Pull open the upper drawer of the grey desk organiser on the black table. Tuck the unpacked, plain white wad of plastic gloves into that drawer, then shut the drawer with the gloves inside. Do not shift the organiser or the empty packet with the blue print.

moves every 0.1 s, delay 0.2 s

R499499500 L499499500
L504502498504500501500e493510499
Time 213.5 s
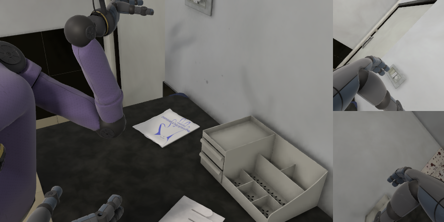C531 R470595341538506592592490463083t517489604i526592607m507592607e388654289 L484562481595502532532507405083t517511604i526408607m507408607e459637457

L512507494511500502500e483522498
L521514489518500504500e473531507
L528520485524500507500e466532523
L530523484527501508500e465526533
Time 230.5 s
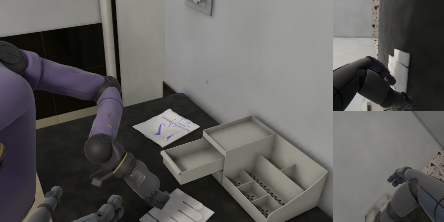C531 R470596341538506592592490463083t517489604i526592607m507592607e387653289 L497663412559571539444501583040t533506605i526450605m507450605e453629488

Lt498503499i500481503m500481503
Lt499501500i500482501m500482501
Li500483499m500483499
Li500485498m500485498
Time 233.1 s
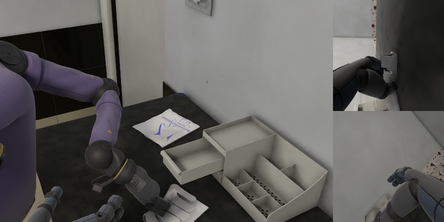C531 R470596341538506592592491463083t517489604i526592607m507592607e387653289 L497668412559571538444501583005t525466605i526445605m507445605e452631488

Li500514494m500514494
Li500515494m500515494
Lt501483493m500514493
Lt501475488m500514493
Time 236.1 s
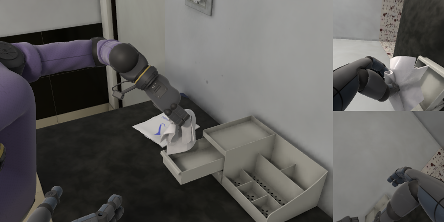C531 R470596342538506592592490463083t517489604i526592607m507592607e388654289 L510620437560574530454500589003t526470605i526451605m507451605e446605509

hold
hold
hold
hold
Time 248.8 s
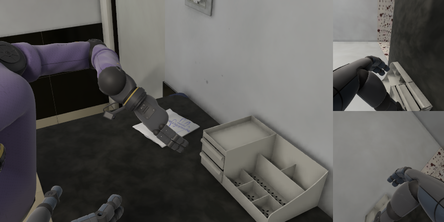C531 R470595342538506592592490463083t517489604i526592607m507592607e388654289 L502632434563571532455500589083t517511604i526408607m507408607e442609511

done
